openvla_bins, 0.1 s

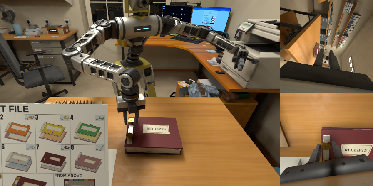R -37 119 655, -1 84 55, 98 -11 18, 36. L 572 -149 850, -44 58 -69, -8 -79 -61, 19. Base. Camera 1327, 1 -84 -55

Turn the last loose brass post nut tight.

128 128 128 128 97 108 83 128 128 128 128 128 128 43 128 128 128
